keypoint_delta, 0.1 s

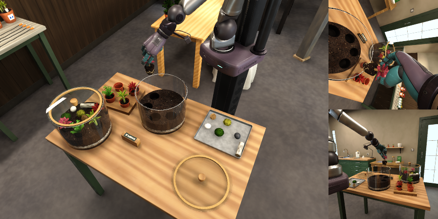R -99 605 843, -43 85 31, -50 6 -87, 35, tips 14 23 124, 24 73 125, 6 72 125, -10 42 58, -22 41 52. Base. Camera 930, -3 75 66, 100 4 0

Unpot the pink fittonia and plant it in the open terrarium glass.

R515533486494497494505495522t500505499i500500500m500495498r500500500l501500499 B500500500
